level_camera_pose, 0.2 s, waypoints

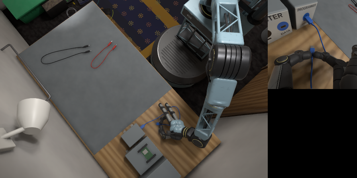R 165 1190 14, -66 71 24, 9 -24 97, 5, tips 0 -15 157, 30 124 157, 0 14 160, -30 125 156. Camera 1207, 0 98 20, 100 0 0
R541798253434571524509476597005t500500500i500500500m500500500r500500500

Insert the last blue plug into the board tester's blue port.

R541798252434572522509479597012t500495502m500502500
